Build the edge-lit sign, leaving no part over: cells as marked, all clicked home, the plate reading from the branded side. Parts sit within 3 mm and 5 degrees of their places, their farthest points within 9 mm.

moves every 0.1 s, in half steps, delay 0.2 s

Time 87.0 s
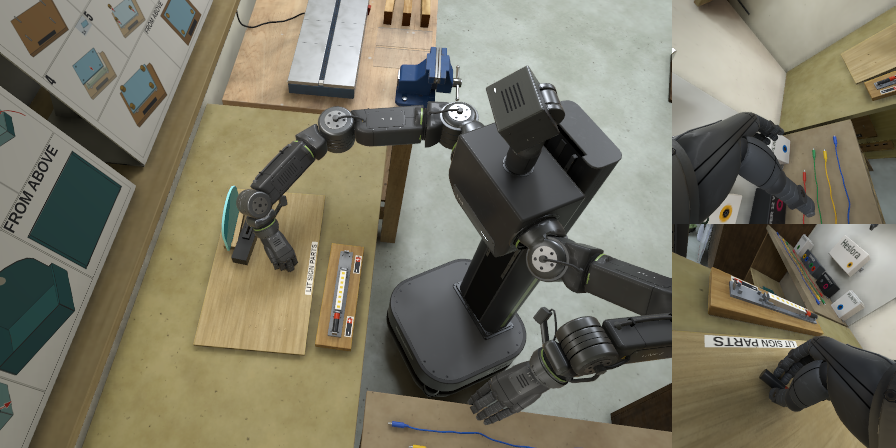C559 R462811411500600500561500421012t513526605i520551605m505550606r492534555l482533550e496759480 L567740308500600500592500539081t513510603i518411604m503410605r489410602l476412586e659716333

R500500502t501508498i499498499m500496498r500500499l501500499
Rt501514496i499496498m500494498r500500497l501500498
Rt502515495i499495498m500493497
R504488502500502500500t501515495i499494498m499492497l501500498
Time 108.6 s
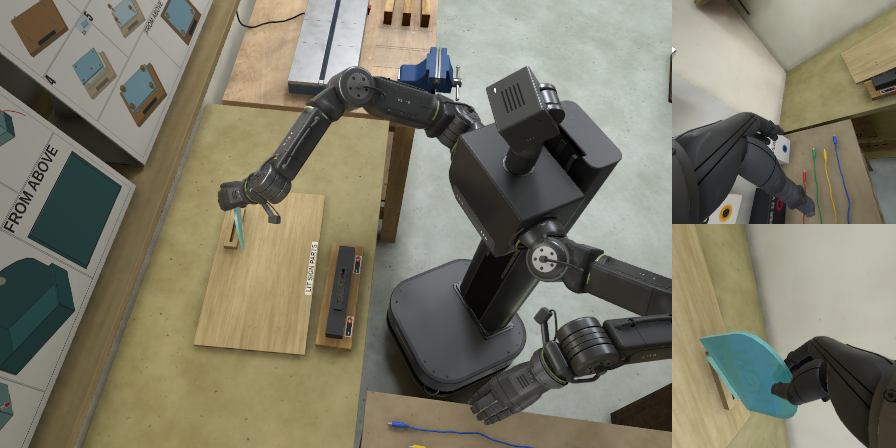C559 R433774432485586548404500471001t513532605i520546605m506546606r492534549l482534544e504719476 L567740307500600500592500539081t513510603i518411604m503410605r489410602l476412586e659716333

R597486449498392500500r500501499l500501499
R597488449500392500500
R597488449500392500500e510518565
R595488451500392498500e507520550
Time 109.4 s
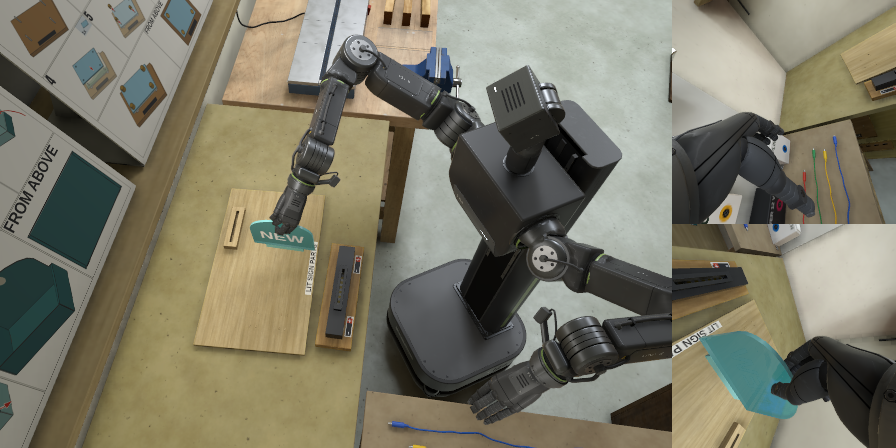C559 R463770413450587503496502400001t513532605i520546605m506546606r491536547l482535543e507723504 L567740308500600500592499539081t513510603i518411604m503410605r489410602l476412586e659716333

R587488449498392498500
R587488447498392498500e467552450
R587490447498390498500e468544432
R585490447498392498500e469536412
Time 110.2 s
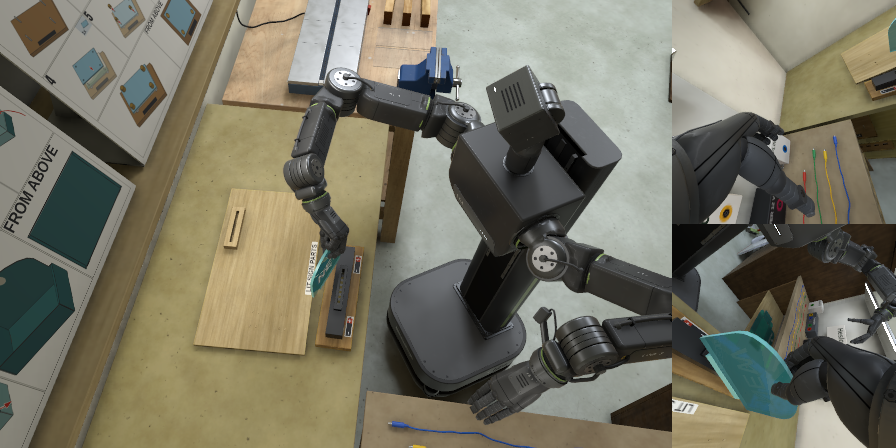C559 R492768394481587454593502463001t513532605i520546605m506546606r491536547l482535543e498737492 L567740308500600500592500540081t513510603i518411604m503410605r489410602l476412586e659716333

R516520495
hold
hold
R502500502
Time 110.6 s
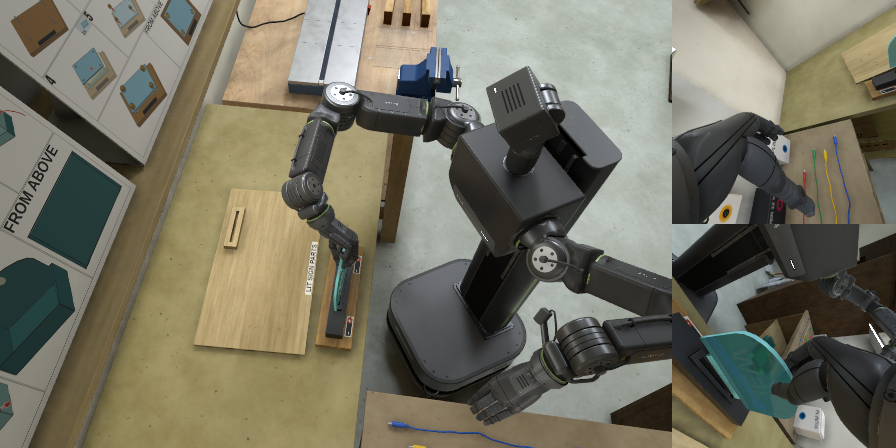C559 R498771390493587451599500487001t513532605i520546605m506546606r491536547l482535543e497740482 L567740307500600500592500539081t513510603i518411604m503410605r489410602l476412586e659716333

hold
hold
Rt500518493
R500498504500498500500
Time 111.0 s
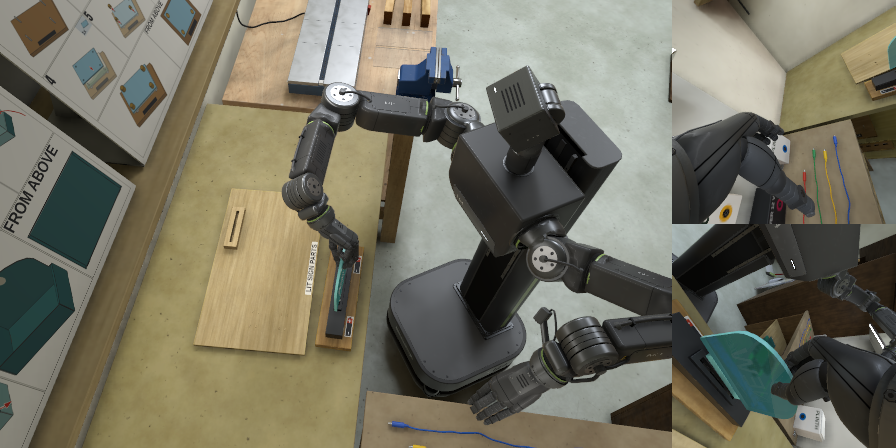C559 R498772390493587451599500487001t513532605i520546605m506546606r491536547l482535543e497740482 L567740307500600500592500539081t513510603i518411604m503410605r489410602l476412586e659716333

R500498504498494502500
R498500504494488502500
R498504502
R500508504
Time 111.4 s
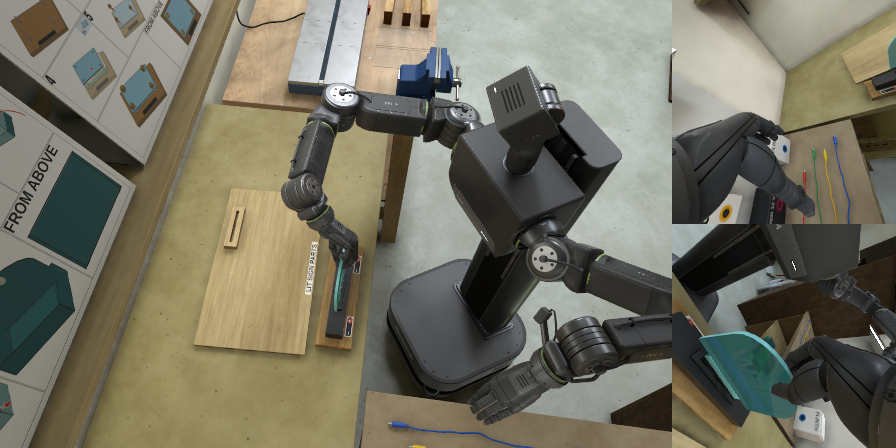C559 R498772390494586450599501489001t512532605i520546605m506546606r491536547l482535543e497740482 L567740307500600500592500539081t513510603i518411604m503410605r489410602l476412586e659716333

R500508502
R502510504
R502512504
R502516504
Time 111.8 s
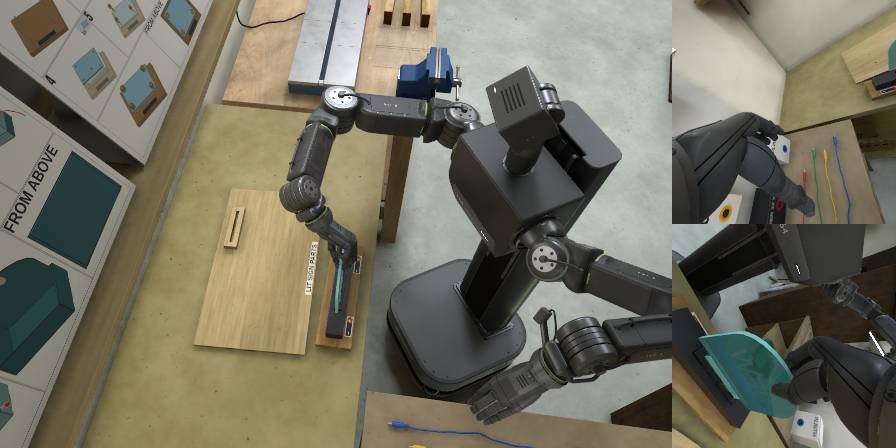C559 R498773390495585448600501492001t512532605i520546605m506546606r491536547l482535543e497742482 L567740307500600500592499539081t513510603i518411604m503410605r489410602l476412586e659716333

R502518502
R502520502
R502522502
R500522502
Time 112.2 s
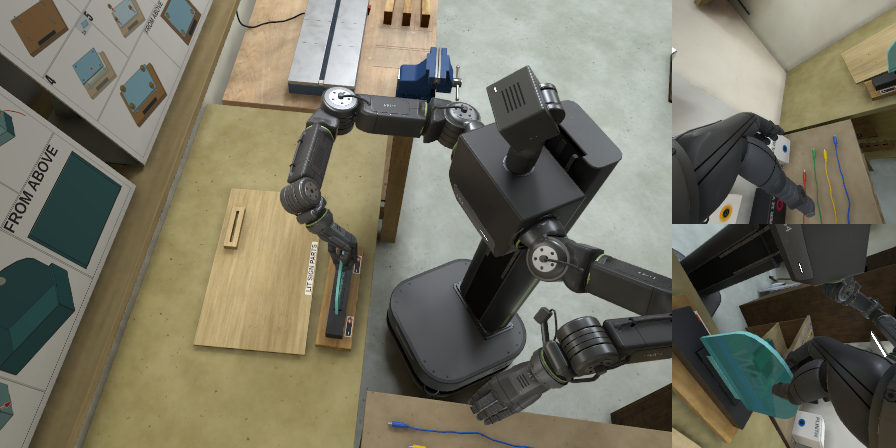C559 R498775390495585448600501492001t512532605i519546605m506545605r491536547l482535543e496743482 L567740308500600500592500539081t513510603i518411604m503410605r489410602l476412586e659716333

hold
R498516502t503518492i499492497
hold
hold
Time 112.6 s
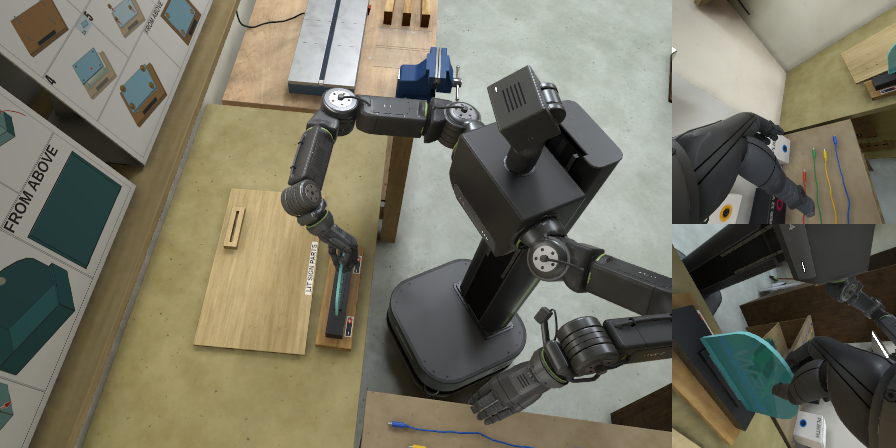C559 R498777390495585448600501492001t511532605i519546605m506545605r491536547l482535543e496744482 L567740308500600500592500539081t513510603i518411604m503410605r489410602l476412586e659716332

hold
R500512502t503522491i498491497m499489495
R500514502t504528486i497488495m498486492
R500516502t504529486e500502500
R500518502t504529485i498487494m497486492e500502500
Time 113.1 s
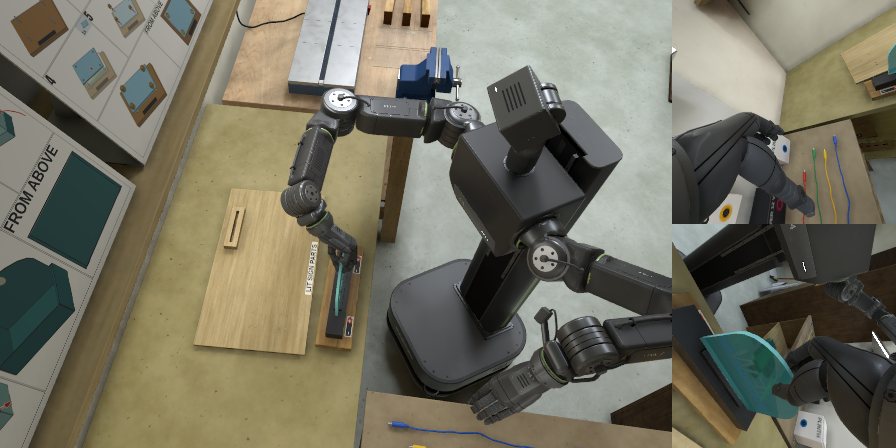C559 R498778390495585448600501492000t512532604i520546605m507545605r491536547l482535543e496745482 L567740308500600500592500539081t513510603i518411604m503410605r489410602l476412586e659716332

Rt505529485i498487494e500502500
hold
R500516502
hold
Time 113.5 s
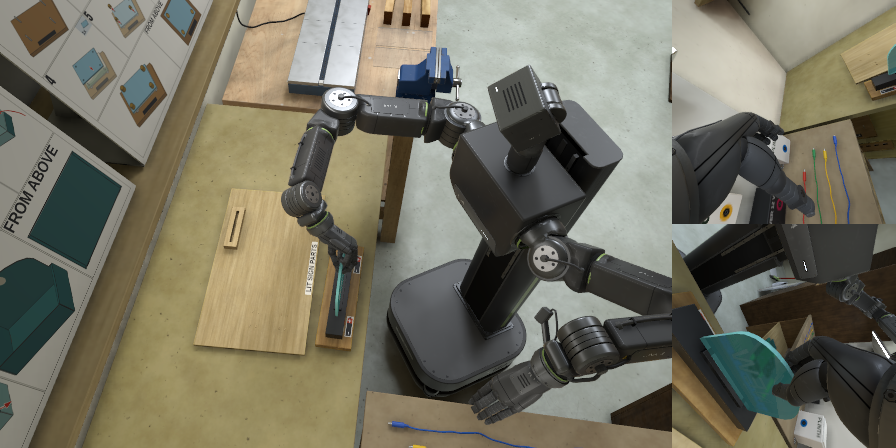C559 R498778390495585447600501492000t511532604i521545605m505544605r491536547l482535543e496744482 L567740308500600500592500539081t513510603i518411604m503410605r489410602l476412586e659716332

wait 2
R500508500t503516494i499493497m500493496
R500502500t500501500i500499500m500499500
R500498500t500499500i500501500m500501500
R500498500t500499500i500502500m500501500
R500494500t500499500i500502500m500502500
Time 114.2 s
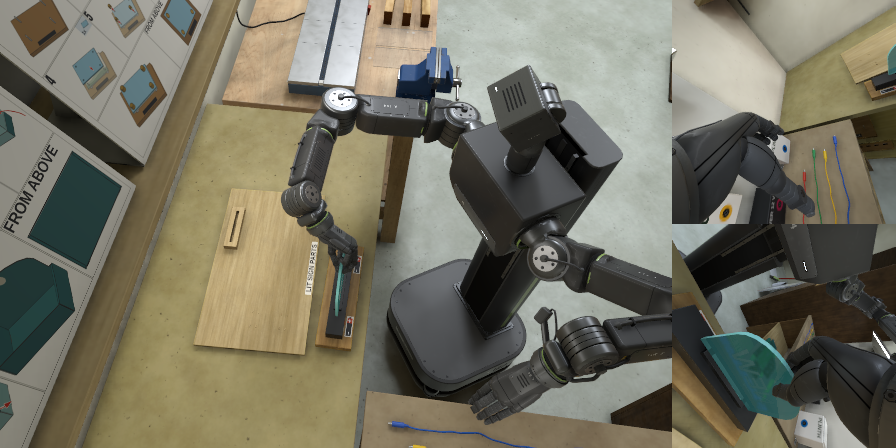C559 R498778390495585448600501492002t511531605i519546605m505545605r491536547l482535543e496744482 L567740308500600500592500539081t513510603i518411604m503410605r489410602l476412586e659716332

R502490502t500498500i500503500m500503500
R502478502t501491500i500508500m500510500r500499503l500499503
R502460504t501488500i500512500m500513500
R502434504t501490500i501510500r500499506l501498505e504468492
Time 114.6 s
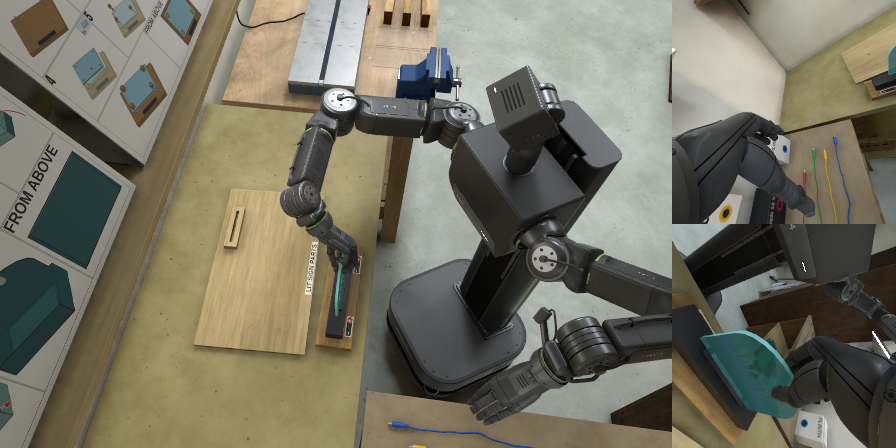C559 R498778390495585448600501492008t511529605i519549605m505548605r491536547l482535543e496744482 L567740307500600500592499539081t513510603i518411604m503410605r489410602l476412586e659716333

R502412502t501495500r500499504l500499503e508456492
R502402502r500500503l500500502e509452486
R502402502r500500502l500500501e511454487
R502420502l501500501e509462484
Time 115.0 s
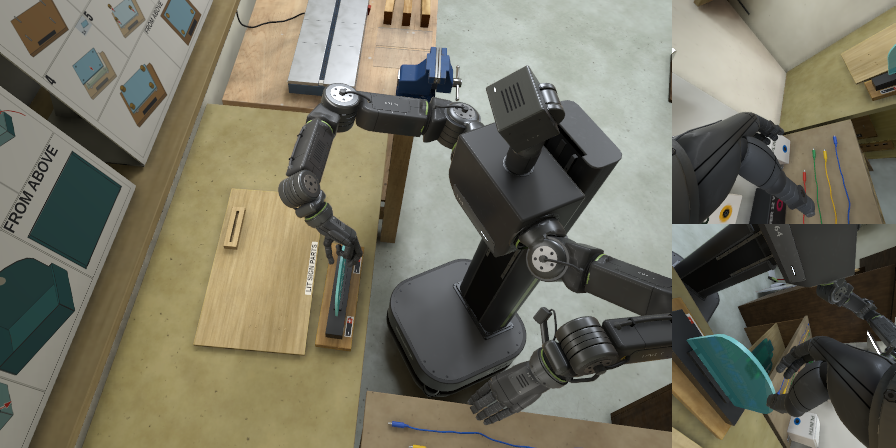C559 R498767390495585448600501492030t512518605i520560605m505560605r491534553l482533548e497740481 L567740308500600500592499539081t513510603i518411604m503410605r489410602l476412586e659716333

R502442502e509466488
R502466502r500500501l500500501e508476496
R500484504l500500501
hold
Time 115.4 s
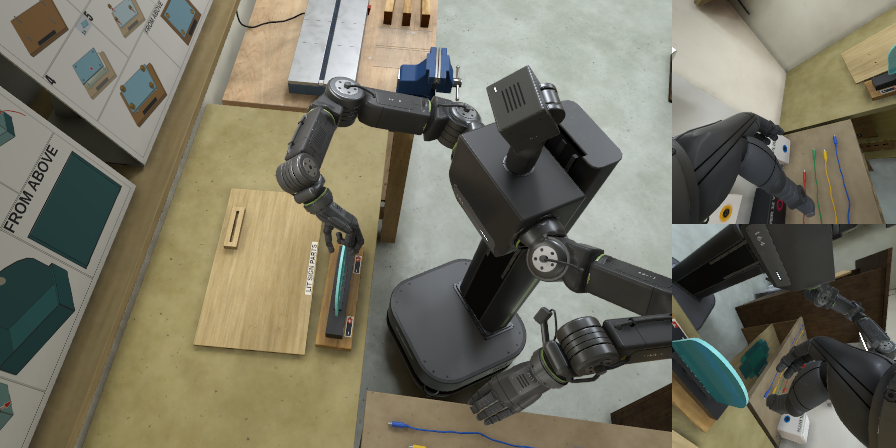C559 R498755390495585448600501492030t512518605i520560605m505561605r491534554l482533549e499732479 L567740307500600500592500539081t513510603i518411604m503410605r489410602l476412586e659716333

Rr500499501
hold
hold
hold
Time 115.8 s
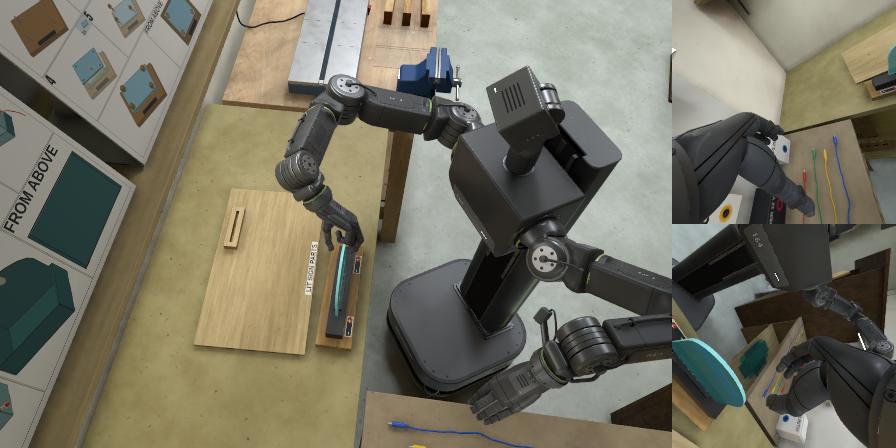C559 R498753390495585448600501492030t512518605i520560605m505561605r491534555l482533549e499731479 L567740307500600500592500539081t513510603i518411604m503410605r489410602l476412586e659716333

hold
hold
hold
hold
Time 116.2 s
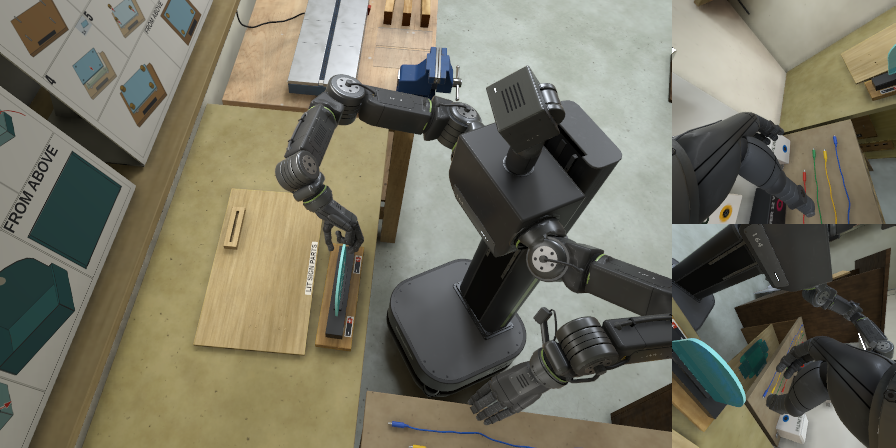C559 R498753390495585448600501492030t512518605i520560605m505561605r491533556l482533549e499731479 L567740307500600500592500539081t513510603i518411604m503410605r489410602l476412586e659716333

hold
hold
hold
hold
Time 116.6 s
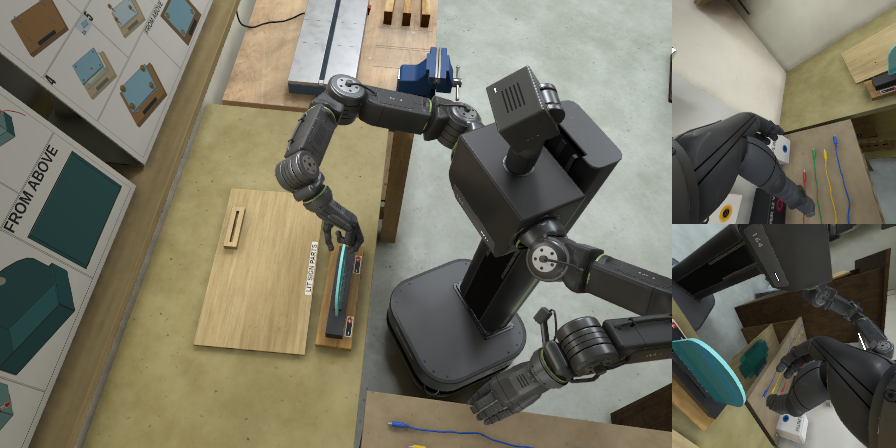C559 R498753390495585448600501492030t512518605i520560605m505561605r491533556l482533549e499731479 L567740307500600500592500539081t513510603i518411604m503410605r489410602l476412586e659716333

done
